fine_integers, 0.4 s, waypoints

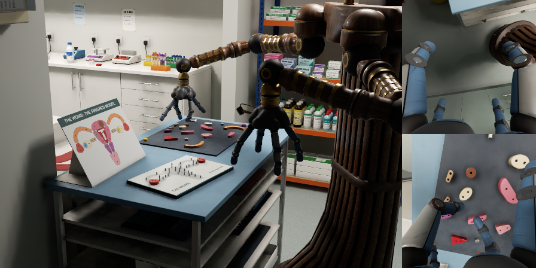R 592 -703 81, 0 1 -100, -50 87 1, 37, tips 0 -28 179, 143 0 160, 0 28 179, -146 0 158. L 479 430 235, 0 0 -100, -2 -100 0, 195, tips 0 110 179, 110 0 179, 0 -110 179, -110 0 179. Base. Camera 964 1904 774, -17 -94 -29, -98 17 1
59163,-70328,8059,-8154,30338,226,3712,0,-2837,17852,14334,2,15999,36,2834,17893,-14562,2,15771,47896,42963,23450,-31399,264,-16,19540,0,10974,17884,10982,1,17880,0,-10974,17883,-10980,2,17881,0,0,0

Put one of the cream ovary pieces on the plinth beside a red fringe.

59284,-73488,6523,-7940,30434,95,3742,0,-2881,17863,14696,2,15643,35,2871,17909,-14605,2,15795,47943,42940,23457,-31403,262,-13,19540,0,10974,17884,10980,1,17880,1,-10974,17883,-10983,2,17879,3,0,-1
